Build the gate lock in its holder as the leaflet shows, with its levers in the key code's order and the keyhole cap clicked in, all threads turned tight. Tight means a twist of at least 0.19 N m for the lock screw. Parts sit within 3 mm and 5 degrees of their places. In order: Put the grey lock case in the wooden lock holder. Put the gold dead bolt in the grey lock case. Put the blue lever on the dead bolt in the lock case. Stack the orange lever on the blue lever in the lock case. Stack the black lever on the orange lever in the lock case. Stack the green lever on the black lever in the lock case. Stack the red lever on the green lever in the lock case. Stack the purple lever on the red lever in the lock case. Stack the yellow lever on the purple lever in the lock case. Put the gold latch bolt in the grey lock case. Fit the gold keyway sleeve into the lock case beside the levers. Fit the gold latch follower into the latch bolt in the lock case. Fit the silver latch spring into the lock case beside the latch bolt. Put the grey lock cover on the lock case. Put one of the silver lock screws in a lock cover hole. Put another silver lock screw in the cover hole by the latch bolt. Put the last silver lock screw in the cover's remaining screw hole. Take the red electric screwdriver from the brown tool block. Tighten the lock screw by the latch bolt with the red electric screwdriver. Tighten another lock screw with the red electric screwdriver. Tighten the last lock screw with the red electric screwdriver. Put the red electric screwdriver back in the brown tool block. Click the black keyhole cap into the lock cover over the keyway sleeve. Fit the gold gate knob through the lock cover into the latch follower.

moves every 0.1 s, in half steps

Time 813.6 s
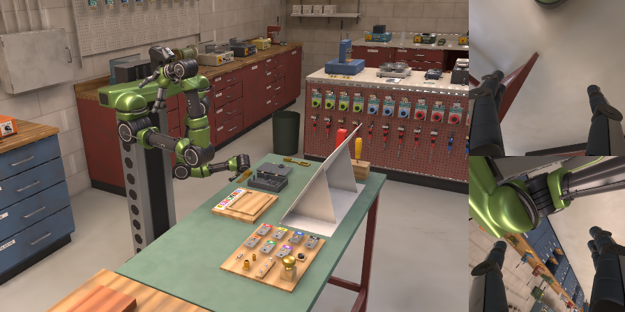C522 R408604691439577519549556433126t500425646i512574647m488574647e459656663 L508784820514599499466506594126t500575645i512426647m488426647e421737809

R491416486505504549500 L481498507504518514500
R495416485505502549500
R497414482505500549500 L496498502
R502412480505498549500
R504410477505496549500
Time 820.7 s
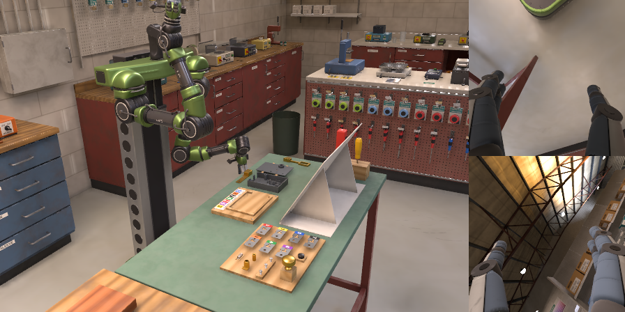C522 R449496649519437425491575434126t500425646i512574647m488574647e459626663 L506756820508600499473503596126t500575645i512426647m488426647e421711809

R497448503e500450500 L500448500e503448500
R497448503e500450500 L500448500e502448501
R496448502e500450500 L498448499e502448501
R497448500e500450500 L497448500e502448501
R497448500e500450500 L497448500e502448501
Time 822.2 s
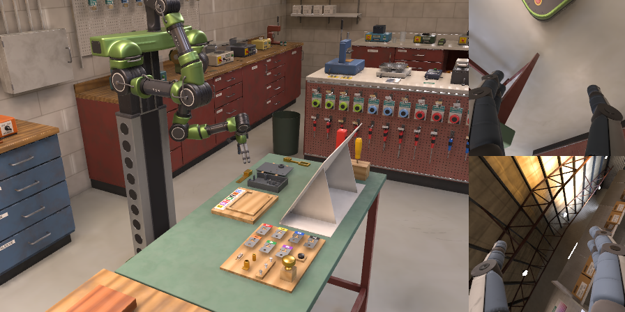C522 R449464649519437425491575434126t500425646i512574647m488574647e459594663 L506724820508600499473503596126t500575645i512426647m488426647e421679809

R497448503e500450500 L497448500e502448501
R497446503e500448500 L497446500e503448500
R496446502e500450500 L499448502e504448501
R497446500e498448499 L499446502e504448501
R497446500e498448499 L499446502e504448501
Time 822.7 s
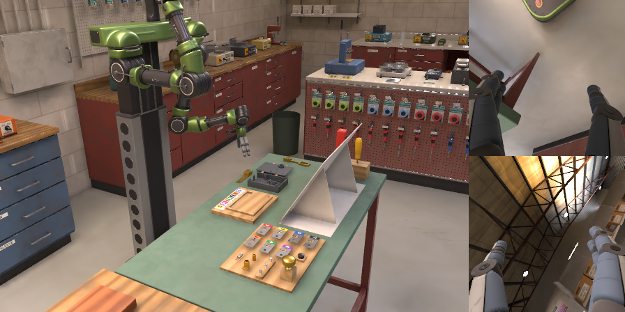C522 R449454649519437425491575434126t500425646i512574647m488574647e459583663 L506714820508600500473503596126t500575645i512426647m488426647e421669809

R496448502e500450500 L499448502e503448500
R497446503e500448500 L499446502e504448501
R497446503e500450500 L499448502e503448500
R497446503e500448500 L499446502e504448501
R496446502e500450500 L497448500e503448500
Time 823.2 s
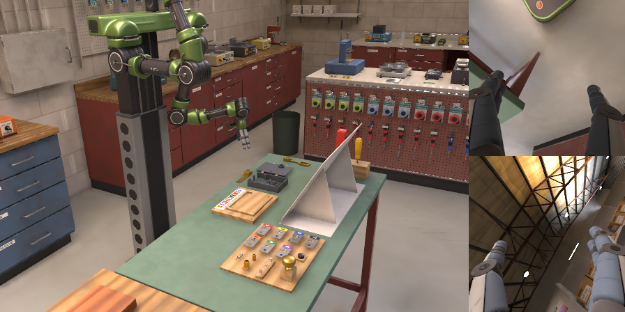C522 R449443649519437425491575434126t500425646i512574647m488574647e459573663 L506703820508600500473503596126t500575645i512426647m488426647e421658809

R496448502e500452500 L497450500e502448501
R496448502e500450500 L497448500e502448501
R496448502e500450500 L499448502e504448501
R497450503e500452500 L499448502e504448501
R497454503e500456500 L499454502e503448500
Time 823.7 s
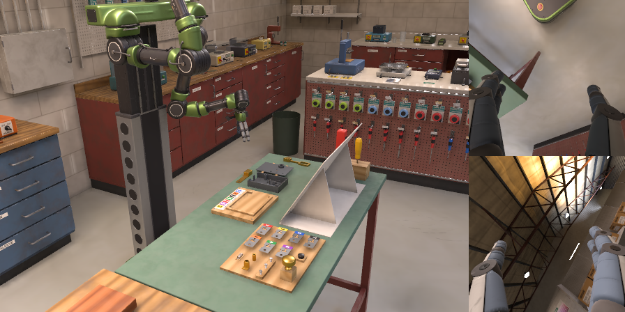C522 R449432649519437425491575434126t500425646i512574647m488574647e459562663 L506692820508600500473503596126t500575645i512426647m488426647e421647809

R497460503e500464500 L499460502e502448501
R496468502e500470500 L499470502e502458501
R496478502 L497478500e502472501
R496486502 L497486500e502486501
hold
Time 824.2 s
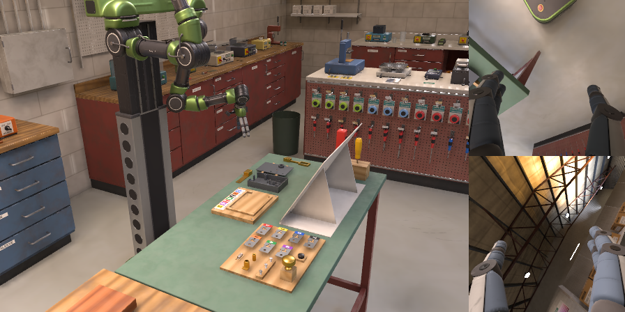C522 R449427649519437425491575434126t500425646i512574647m488574647e459556663 L506687820508600500473503596126t500575645i512426647m488426647e420640809

hold
hold
hold
R497516497505504504500 L505502486502508501500
R499536492511506509500 L512508465502516501500
R503568481519510514500 L523516435502526504500
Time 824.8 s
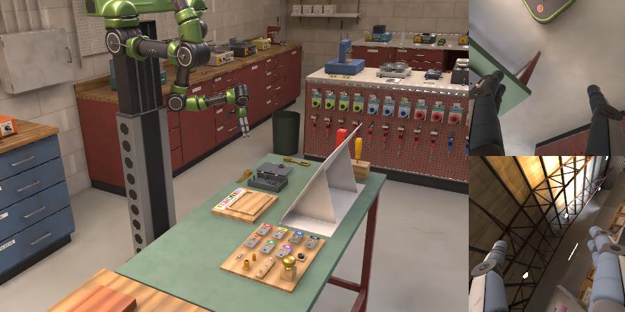C522 R449429648520439424488576436126t500425646i512574647m488574647e459557663 L507687818508600500476502597126t500575645i512426647m488426647e421639810

R505592476525514520500 L531522410502536504500
R508612470530518524500 L535526393503542505500
R509622468533520526500 L538528384502546507500
R509628465536520526500 L540528381500548506500
R506628466537520527500 L542528380500548506500
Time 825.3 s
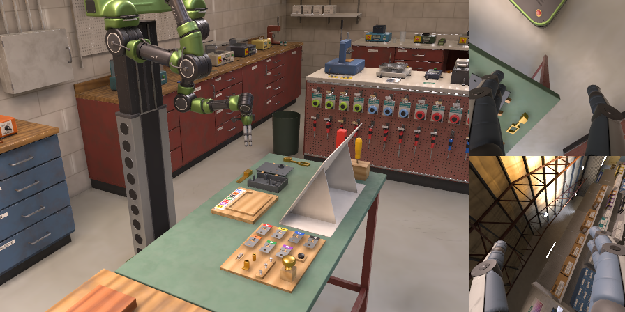C522 R452451642518458411469583454126t500425646i512574647m488574647e460570668 L514692798503600501504499600126t500575645i512426647m488426647e432642814

R506628466539518529500 L540526381500548506500
R505628467539518529500 L536526386498546506500
R506630466539516529500 L529520406498538506500
R506630466537514530500 L521516431497528503500
R505630467537512530500 L512508460499518502500
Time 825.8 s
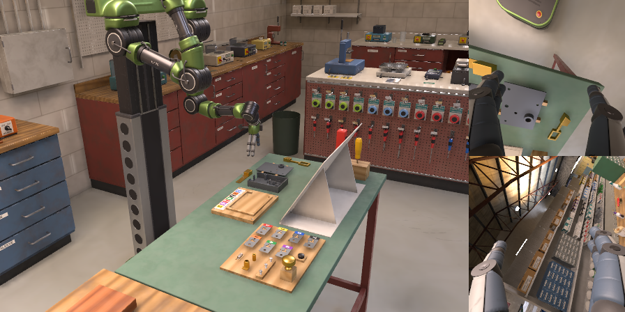C522 R454478634512486402448583481126t500425646i512574647m488574647e458583673 L521697776500600501533500594126t500575645i512426647m488426647e445644810

R504630469537512530500
R502630470539510529500
R502632470539510529500
R501632472539508529500
R499634470539506529500
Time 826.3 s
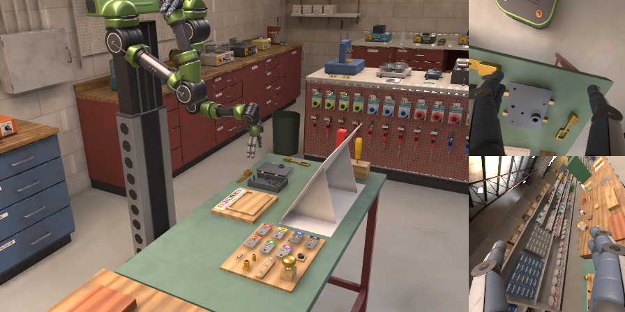C522 R455506627505513401431572506126t500425646i512574647m488574647e453596675 L522698774499600500537500593126t500575645i512426647m488426647e446644809

R498634472539504529500
R496634475539502529500
R493634478537500527500
R490636481536500526500
R489636482536498523500
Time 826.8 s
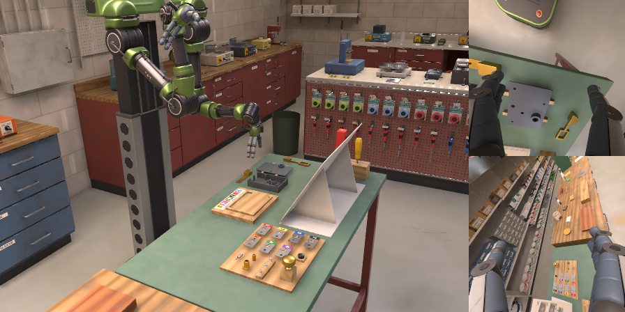C522 R455532622499536407419555522126t500425646i512574647m488574647e443608676 L522698774499600500537500593126t500575645i512426647m488426647e446644809

R486636485534498522500
R482636487533496521500
R480638490530496521500
R477638493528494519500
R474636496527494518500
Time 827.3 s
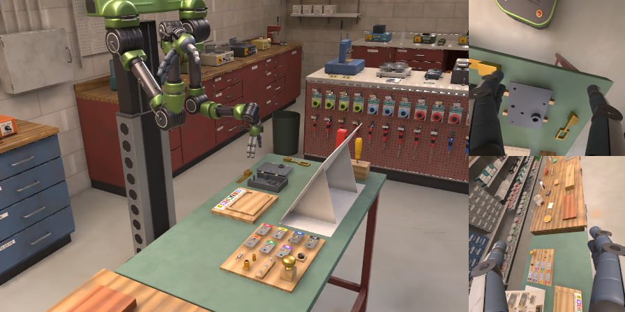C522 R451563619493557418411534531126t500425646i512574647m488574647e429622680 L522698774499600500537500593126t500575645i512426647m488426647e446644809

R473636500527492515500
R470636503522494514500
R467636508521492513500
R464636511519492511500
R460634513515492510500
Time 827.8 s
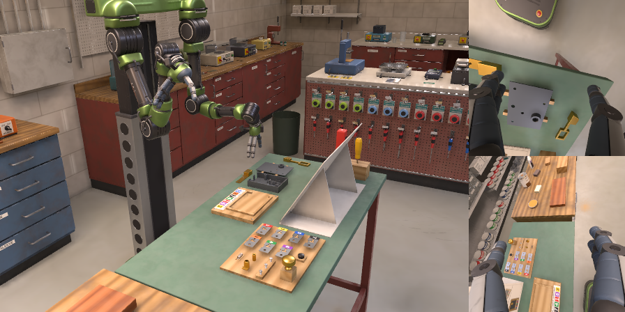C522 R446592619490568428407519530126t500425646i512574647m488574647e410636691 L522698774499600500537500593126t500575645i512426647m488426647e446644809

R459632517513494509500
R459628517513494509500
R461620517512494508500
R467598514510494506500
R475574510
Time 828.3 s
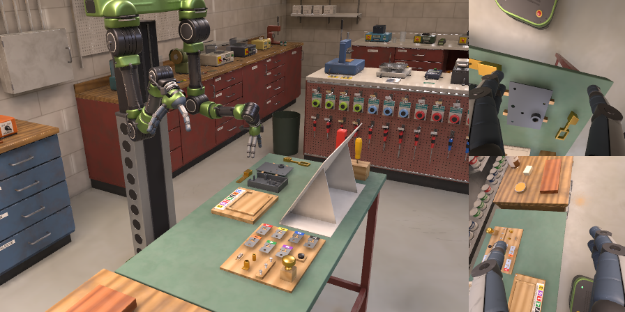C522 R439615622489573433405511528126t500425646i512574647m488574647e391643708 L522698774499600500537500593126t500575645i512426647m488426647e446644809

R485544508503498503500
hold
hold
hold
hold
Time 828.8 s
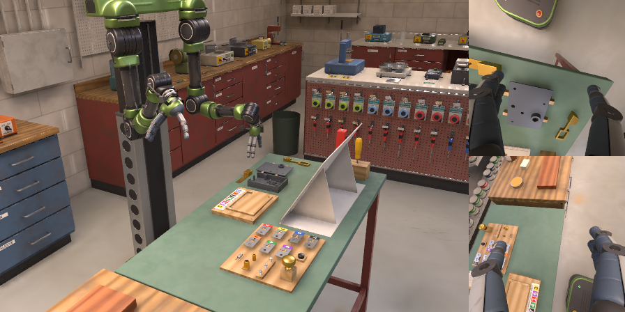C522 R436623623489575434404509527126t500425646i512574647m488574647e387643713 L522698774499600500537500593126t500575645i512426647m488426647e446644809

hold
hold
hold
L497498503
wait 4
B507496496
B519488489
B531480481
